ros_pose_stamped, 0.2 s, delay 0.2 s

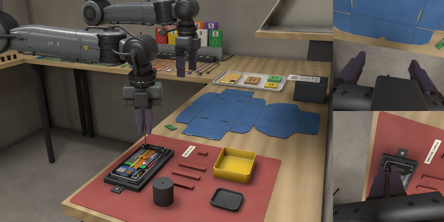R 364 -103 71, 0 0 -100, 91 42 0, 12. L 330 260 140, 0 0 -100, 0 -100 0, 94. Base. Camera 765 -754 426, -42 83 -37, 89 45 -2
right_pose: {position: {x: 0.3638, y: -0.1028, z: 0.0714}, orientation: {x: 0.538, y: 0.843, z: -0.002, w: 0.000}}
right_gripper: {position: 0.0119}
left_pose: {position: {x: 0.3301, y: 0.2598, z: 0.1399}, orientation: {x: 1.000, y: 0.000, z: 0.000, w: 0.000}}
left_gripper: {position: 0.0940}
base: {forward: 0.0000, left: 0.0000, turn_left: 0.000}

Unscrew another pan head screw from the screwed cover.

right_pose: {position: {x: 0.3642, y: -0.1019, z: 0.0694}, orientation: {x: 0.118, y: 0.993, z: 0.000, w: 0.000}}
right_gripper: {position: 0.0002}
left_pose: {position: {x: 0.3301, y: 0.2600, z: 0.1401}, orientation: {x: 1.000, y: 0.000, z: 0.000, w: 0.000}}
